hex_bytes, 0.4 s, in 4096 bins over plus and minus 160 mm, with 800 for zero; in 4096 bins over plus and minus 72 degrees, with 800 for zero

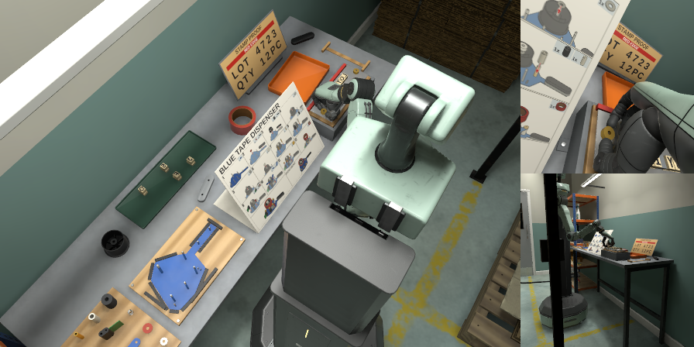R 203 1357 1029, 1 100 0, -58 0 82, 9, tips 22 36 128, 24 76 130, 8 53 85, -14 48 76. Base. Camera 2296, -2 87 50, 100 2 0

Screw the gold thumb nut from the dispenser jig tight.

81781980880380340AE9D8008008007F37FE80D8008008328007FF835800800800
